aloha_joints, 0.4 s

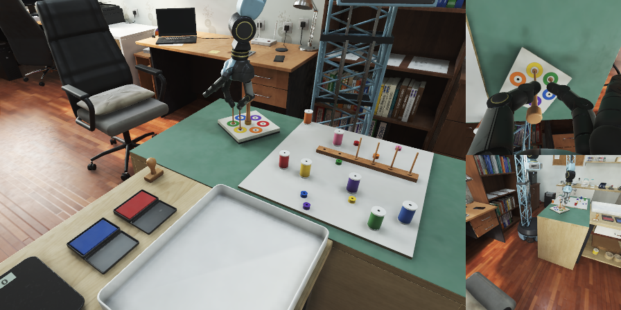R joints 29 61 -16 103 30 18 42, 526 -442 915, -3 -9 -100, -30 -95 9, 10, tips 0 -17 175, 30 123 158, 0 17 178, -30 125 157. Torso joints 758. Base. Camera 1555 -166 1390, -80 -23 -56, -26 96 -2
[0.498, 1.061, -0.282, 1.798, 0.527, 0.313, 0.741, 0.07, 0.000, -0.017, 0.175, 0.030, 0.123, 0.158, 0.000, 0.017, 0.178, -0.030, 0.125, 0.157, 0.758, 0.000, 0.000, 0.000]

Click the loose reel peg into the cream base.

[0.500, 1.080, -0.275, 1.791, 0.531, 0.301, 0.742, 0.09, 0.000, -0.021, 0.177, 0.030, 0.126, 0.156, 0.000, 0.017, 0.178, -0.030, 0.124, 0.157, 0.758, 0.000, 0.000, 0.000]
